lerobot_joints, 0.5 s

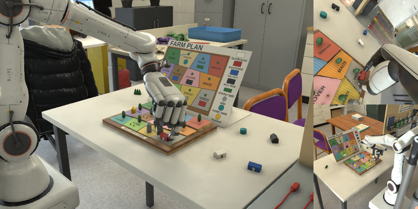R joints 13 0 116 -64 83 68, 451 -223 849, -16 1 -99, -3 -100 -1, 16, tips 21 40 176, 22 91 178, 10 64 89, -14 60 80, -31 59 73. Torso joints 315. Base. Camera -195 -837 1284, 66 67 -35, 71 -70 -1
{"j1.pos": 12.6, "j2.pos": 0.3, "j3.pos": 116.1, "j4.pos": -64.2, "j5.pos": 83.1, "j6.pos": 68.1, "grip.pos": 12, "thumb_x.pos": 21.4, "thumb_y.pos": 39.5, "thumb_z.pos": 176.5, "index_x.pos": 21.7, "index_y.pos": 90.8, "index_z.pos": 177.9, "middle_x.pos": 9.6, "middle_y.pos": 63.6, "middle_z.pos": 89.1, "ring_x.pos": -14.5, "ring_y.pos": 60.4, "ring_z.pos": 79.8, "little_x.pos": -31.0, "little_y.pos": 59.2, "little_z.pos": 72.5, "t1.pos": 314.8, "forward.pos": 0.0, "left.pos": 0.0, "turn_left.pos": 0.0}

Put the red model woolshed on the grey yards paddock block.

{"j1.pos": 12.6, "j2.pos": 0.3, "j3.pos": 116.1, "j4.pos": -64.2, "j5.pos": 83.1, "j6.pos": 68.2, "grip.pos": 20, "thumb_x.pos": 21.2, "thumb_y.pos": 31.6, "thumb_z.pos": 176.7, "index_x.pos": 21.6, "index_y.pos": 99.8, "index_z.pos": 178.1, "middle_x.pos": 9.6, "middle_y.pos": 63.7, "middle_z.pos": 92.7, "ring_x.pos": -14.5, "ring_y.pos": 58.9, "ring_z.pos": 83.8, "little_x.pos": -31.1, "little_y.pos": 58.2, "little_z.pos": 75.5, "t1.pos": 314.8, "forward.pos": 0.1, "left.pos": -0.1, "turn_left.pos": 0.0}
